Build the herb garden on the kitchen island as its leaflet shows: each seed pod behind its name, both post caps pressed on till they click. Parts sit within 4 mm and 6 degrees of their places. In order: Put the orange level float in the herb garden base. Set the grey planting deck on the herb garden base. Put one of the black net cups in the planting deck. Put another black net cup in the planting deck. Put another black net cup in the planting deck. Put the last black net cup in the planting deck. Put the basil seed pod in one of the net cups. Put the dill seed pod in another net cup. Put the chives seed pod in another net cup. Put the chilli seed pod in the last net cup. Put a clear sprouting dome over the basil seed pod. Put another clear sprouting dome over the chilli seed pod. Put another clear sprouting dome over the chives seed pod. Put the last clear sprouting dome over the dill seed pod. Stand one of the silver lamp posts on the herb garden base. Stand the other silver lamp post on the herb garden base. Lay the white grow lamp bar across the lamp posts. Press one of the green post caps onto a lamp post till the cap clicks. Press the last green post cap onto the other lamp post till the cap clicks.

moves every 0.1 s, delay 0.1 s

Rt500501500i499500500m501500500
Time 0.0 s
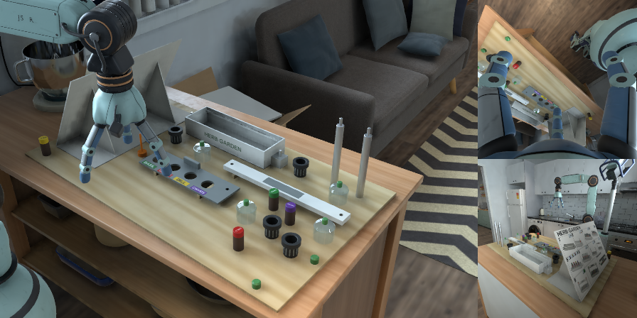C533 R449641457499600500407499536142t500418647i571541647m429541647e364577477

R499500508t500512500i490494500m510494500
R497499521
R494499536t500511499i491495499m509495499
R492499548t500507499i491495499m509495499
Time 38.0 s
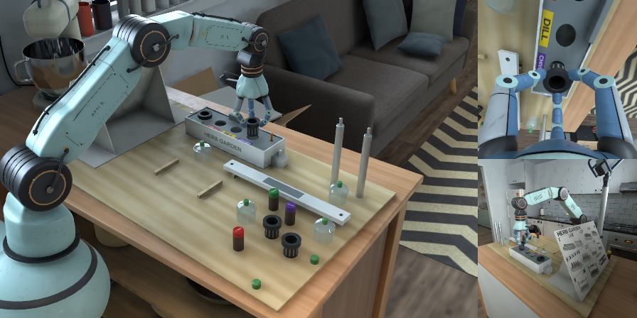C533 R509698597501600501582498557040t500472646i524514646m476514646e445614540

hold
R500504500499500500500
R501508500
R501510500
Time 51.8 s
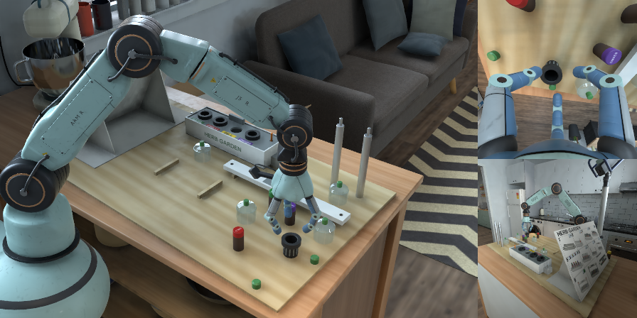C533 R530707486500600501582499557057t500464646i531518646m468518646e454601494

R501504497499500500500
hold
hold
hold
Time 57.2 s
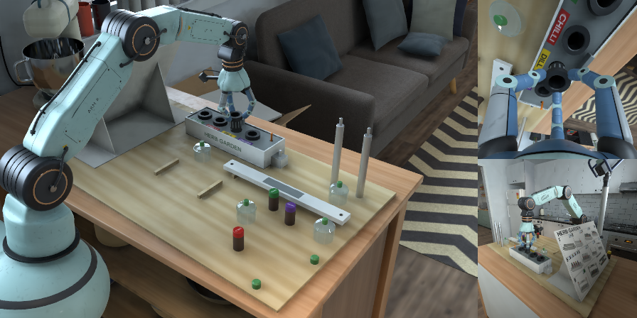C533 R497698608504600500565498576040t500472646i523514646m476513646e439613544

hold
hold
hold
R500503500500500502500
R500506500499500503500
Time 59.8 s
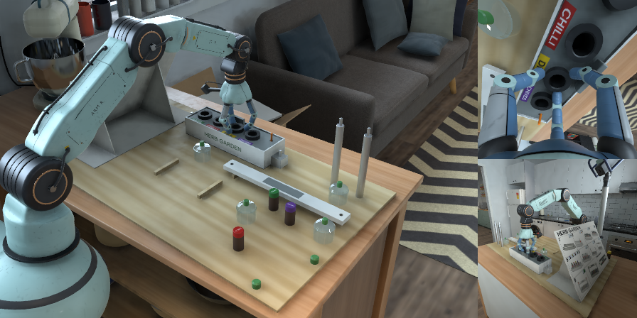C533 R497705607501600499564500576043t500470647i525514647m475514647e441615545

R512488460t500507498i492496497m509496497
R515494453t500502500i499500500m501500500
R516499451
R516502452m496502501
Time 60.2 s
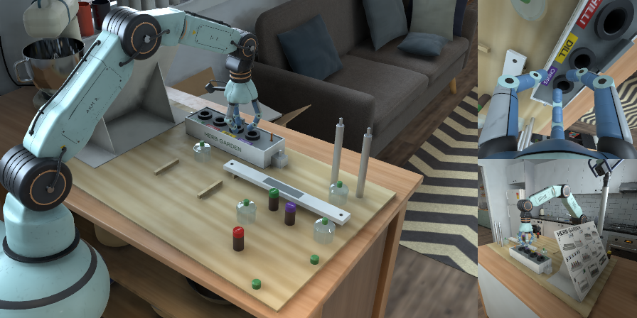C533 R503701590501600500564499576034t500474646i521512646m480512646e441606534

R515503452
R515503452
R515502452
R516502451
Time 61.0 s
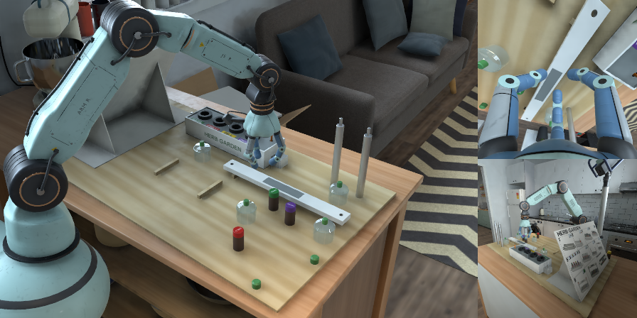C533 R516703547501600500564499576038t500473647i523513647m477514647e445599517

R515503454
R511505465
R507507476
R504505488
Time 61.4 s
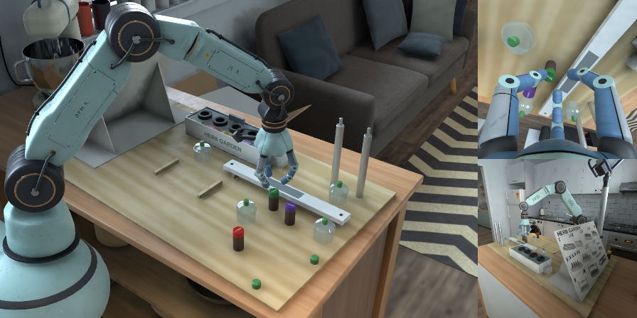C533 R522705530500600500565499576038t500473647i523513647m477514647e448599511

hold
hold
hold
hold
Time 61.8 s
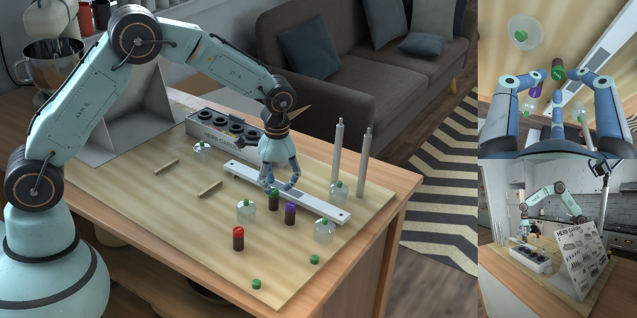C533 R522706528501600500564500576038t500473647i523513647m477514647e448599511

R499506501
R498513501t500505500i496497500m504498500
R499514501
R500510500t500505500i496497500m504498500
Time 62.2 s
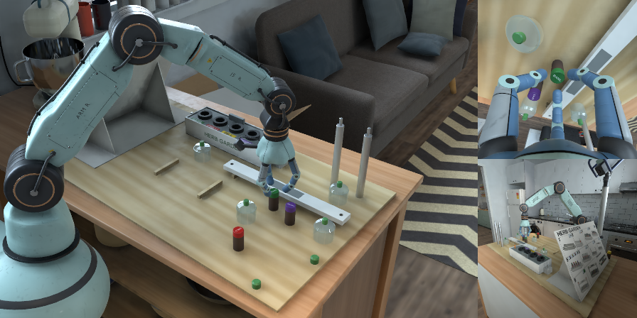C533 R522709528501600500565500576035t500475647i522513647m478513647e449600511

R499505500t500505500i495497500m504497500
R499502500t500505500i495498500m504497500
Rt500505500i495498500m504497500
Rt500501500i497499500m502499500
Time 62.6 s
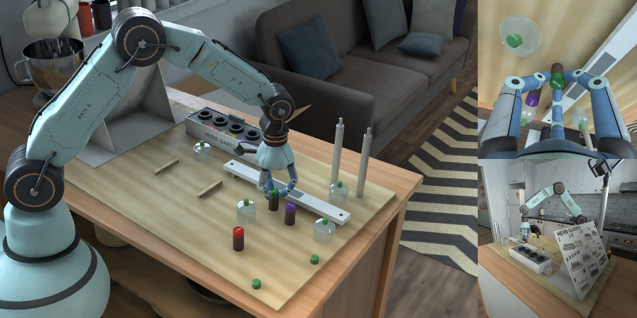C533 R522711528501600500565500576024t500481647i517510647m482510647e450601511

Rt500503498i495497497m505498497
Rt500507496i491495495m509495495
Rt500510496i489493494m512494494
Rt500509496m511494495
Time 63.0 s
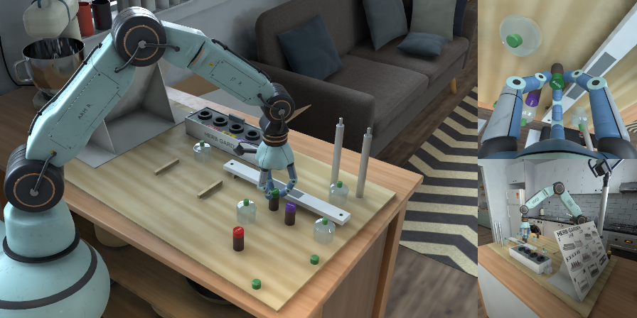C533 R522711528501600500565500576022t500482646i516509646m483510646e450601511

R500498501
R498489504
R495479510
R487478525
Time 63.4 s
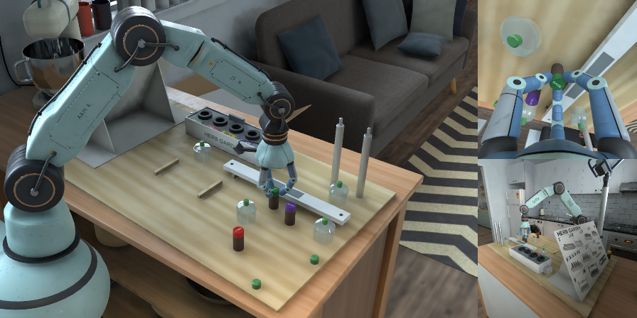C533 R521708530501600500565500576021t500482646i516509646m483510646e447599512

R480482539
R476487547
R476490548
R476492548
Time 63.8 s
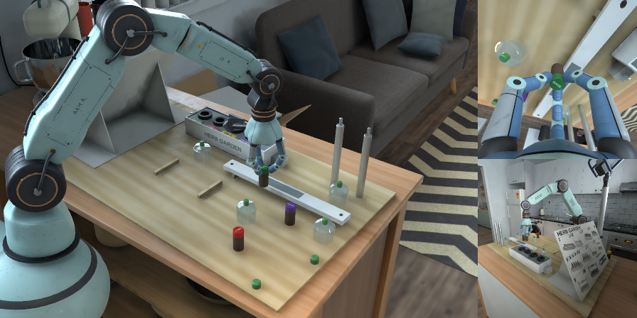C533 R512700547501600499565500576021t500482646i516509646m483510646e440596518

R476493548501500500500
R476493548
R476492548
R475492549
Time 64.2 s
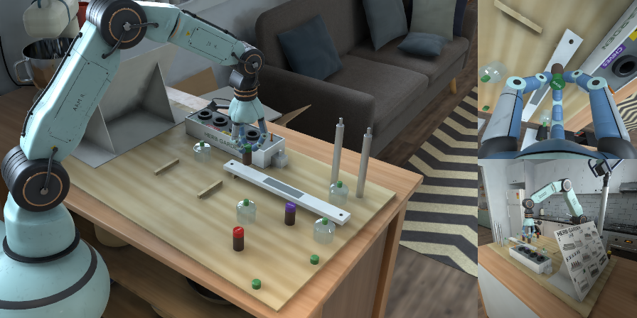C533 R502697568501600499565499576021t500482646i516509646m483510646e435596525

R476493548
R476493548
R475493548
R475493548501500500500
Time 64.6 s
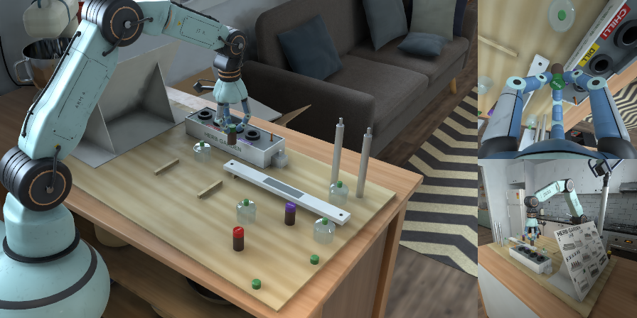C533 R491694589501600499565500576021t500482646i516509646m483510646e432599533

R476492549
R476493548
R476493548
R476494548
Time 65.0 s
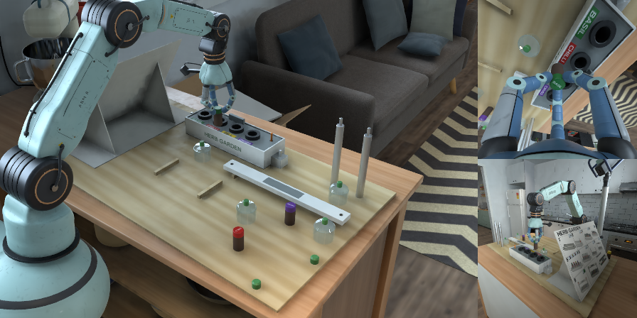C533 R480691610502600499565499576021t500482646i516509646m483510646e430605543

R477497546
R482504535501500499500
R489510521
R495508509
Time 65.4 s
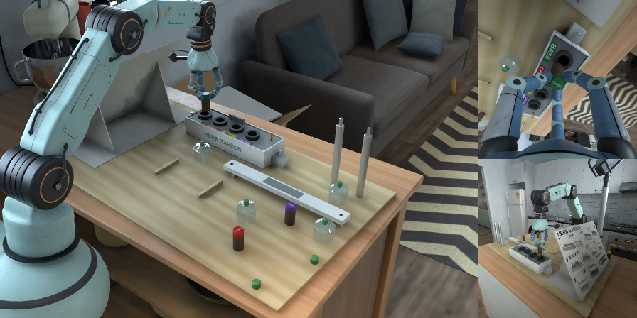C533 R472691627503600500565498576021t500482646i516509646m483510646e428613553

hold
hold
hold
hold
R502503500500500501500
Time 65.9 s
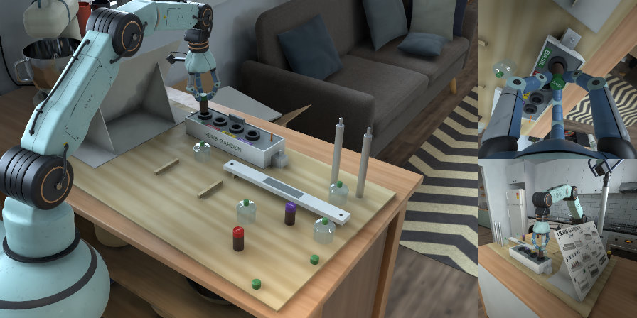C533 R471692628503600500565498576021t500482646i516509646m483510646e428614553

R503507501500500502500
R503511501
R501515500
R500518500
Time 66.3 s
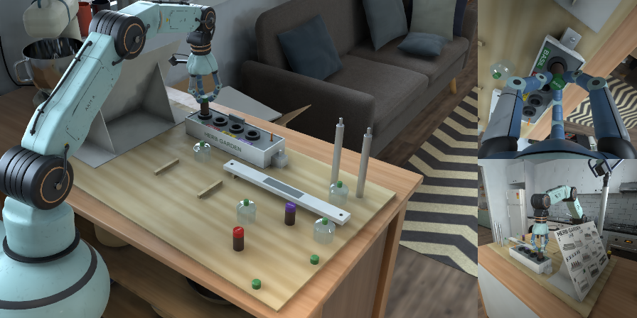C533 R472696629501600500565499576021t500482646i516509646m483510646e429616554

R500520500
R500517500
R499512500
R500506500
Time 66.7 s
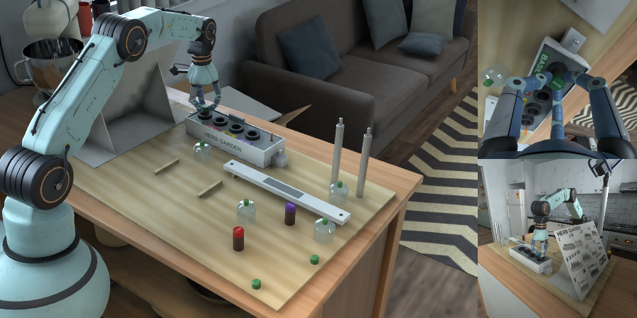C533 R472704628501600500565499576021t500482646i516509646m483510646e430618555

R500502500
hold
hold
Rt500504499i494497498m505496498
Rt500499500i499500500m501500500
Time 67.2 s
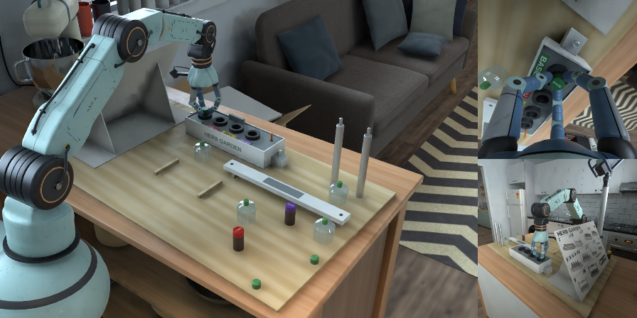C533 R472705628501600500565499576021t500482646i516509646m483510646e430618555

Rt500498500i502501500m498501500
Rt500496500i504502500m497502500
Rt500496500m496502500
Ri503502500m497502500
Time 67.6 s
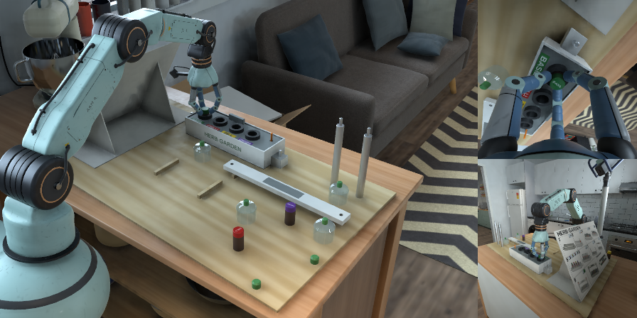C533 R472705628501600500565499576027t500479647i518511647m481511646e430618555

Rt500497500i503502500m499501500
hold
hold
Rm499500500
R499493499t500498500i502501500m498501500
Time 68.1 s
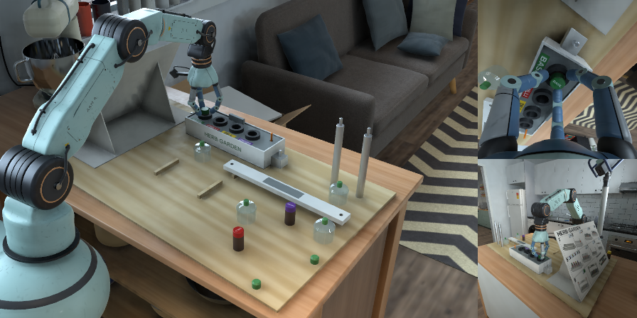C533 R472705628501600500565499576034t500475647i522513647m479512647e430618555

R499481498
R498466496t500498500
R497454494
R495448492
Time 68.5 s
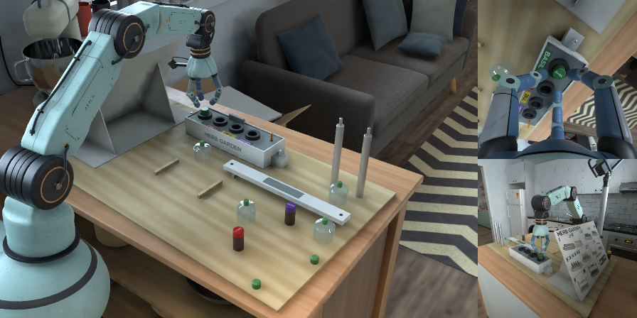C533 R471691627501600500565499576038t500473647i523514647m477513647e428613552

R495447491
R496447492
R496446492
R494447492
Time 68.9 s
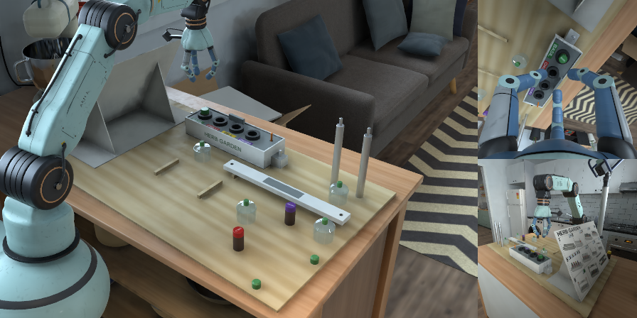C533 R469667623501600501565499576038t500473647i523514647m477513647e425606547

R491447491
R482455489
R469463487
R458477487
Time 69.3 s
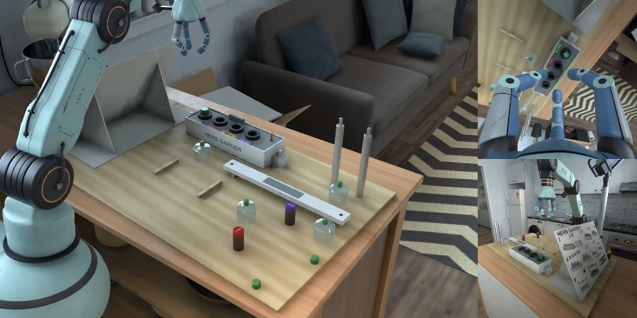C533 R461648619501600501565499576038t500473647i523514647m477513647e420600542

R450490487
R448501488
R448505488
R448506488500500501500
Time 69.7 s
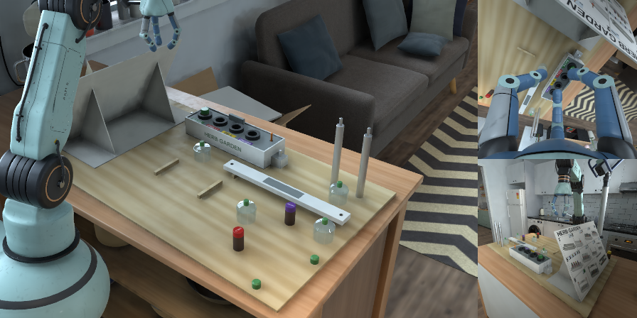C533 R439646613502600500565499576038t500473647i523514647m477513647e409589531

R447506488
R447506488
R448506488
R448506488
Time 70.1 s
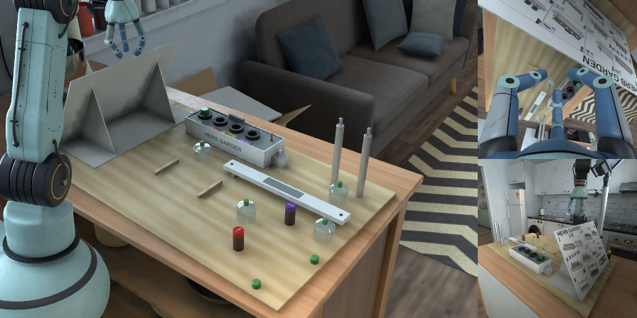C533 R415649608502600500565498576038t500473647i523514647m477513647e401583521

R447506488500500502500
R447506488
R447506489
R448506489
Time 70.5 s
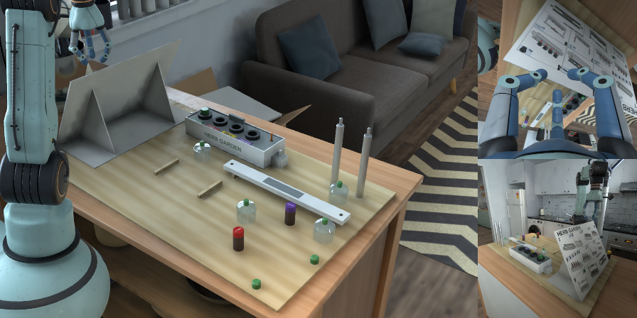C533 R392651603501600501565499576038t500473647i523514647m477513647e397581515

R447506489
R447507488
R448508488499499502500
R451514489
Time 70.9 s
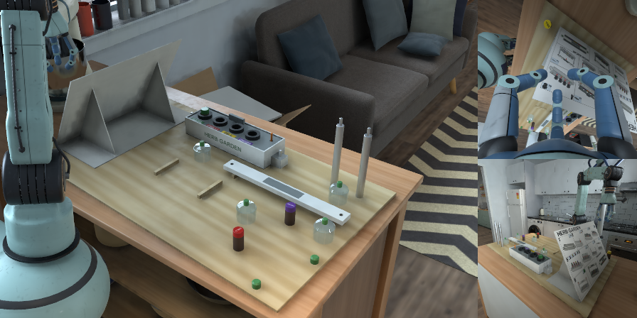C533 R369654597501600500564499577038t500473647i523514647m477513647e393580514

R456525491
R466537493
R478547496
R490552499
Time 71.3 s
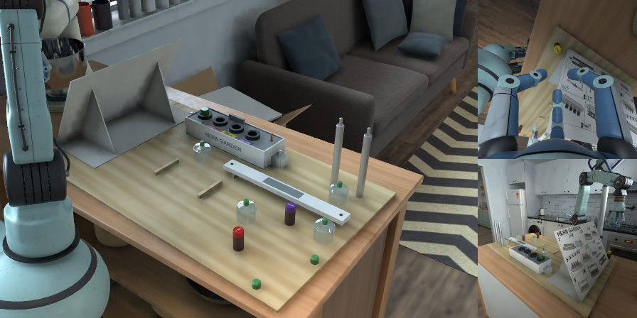C533 R354669594501600500564500577038t500473647i523514647m477513647e389581518

R497555500
R500554501
R500554501
R500549500
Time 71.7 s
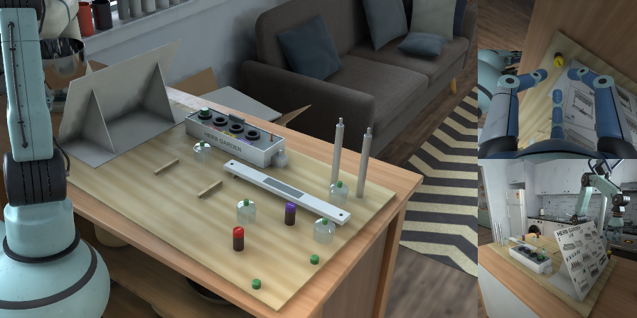C533 R353693594500600499564500577038t500473647i524514647m477513647e385585527

R501538500
R501524500
R500511500
hold
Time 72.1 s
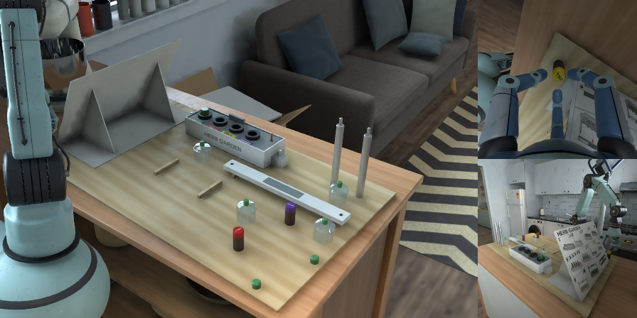C533 R353705594500600500564500577038t500473647i524514647m477513647e383588532

hold
hold
hold
R502507501500501500500
R503514502t500505500i495497500m504498500
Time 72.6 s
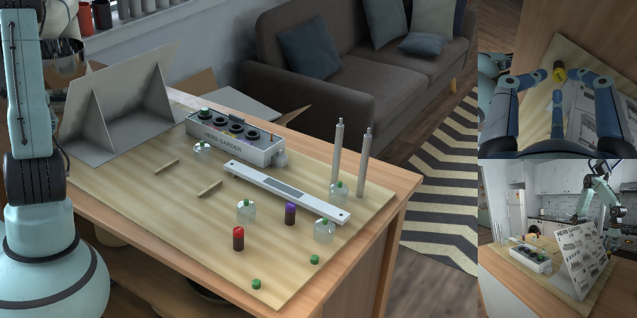C533 R354706594500600500564500577038t500473647i524514647m477513647e383588533

R502515502
R501512501t500505500i495497500m504497500
R500506500t500505500i495497500m504497500
R500502500t500505500i495497500m504497500
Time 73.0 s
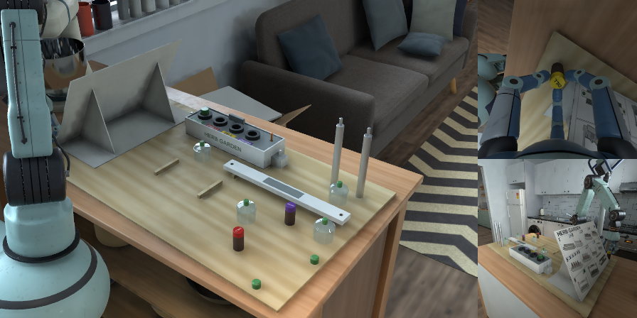C533 R354711594500600500565500576027t500479647i518511647m481511647e383590536

Rt500505500i495497500m505498500
Rt500501499i498499499m501500499
Rt500504498i494497497m505497497
Rt500507496i490494494m509495495
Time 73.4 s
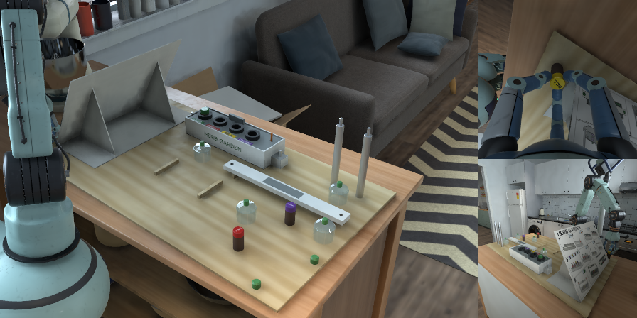C533 R354711594500600500565500576023t500481647i517510647m483510647e383590536

Rt500509496i488493493m511493494
Ri489493494m511494495
R500498500
R500487500
